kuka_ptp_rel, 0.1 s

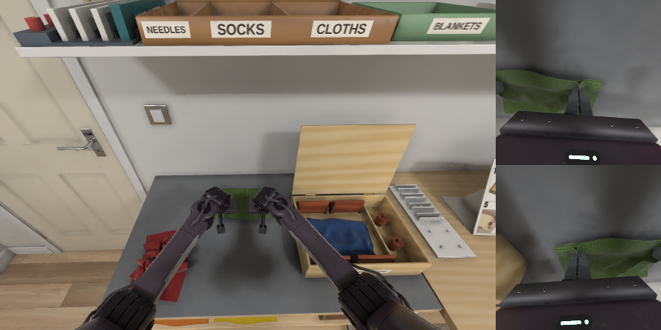R joints 33 4 -36 58 -15 -61 49, 644 -57 831, 42 0 -91, 0 100 0, 2. L joints 27 3 -26 62 -7 -62 33, 645 98 831, 42 0 -91, 0 100 0, 2. Torso joints 830. Base. Head 0 42. Camera 140 0 1547, 74 0 -67, 0 -100 0

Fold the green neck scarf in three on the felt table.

R: PTP_REL {A1 0.05, A2 -0.08, A3 -0.21, A4 -0.50, A5 0.24, A6 0.42, A7 -0.05}
R: GRIP(0.0)
L: PTP_REL {A1 0.03, A2 -0.02, A3 -0.07, A4 -0.46, A5 0.10, A6 0.43, A7 -0.04}
L: GRIP(0.0)
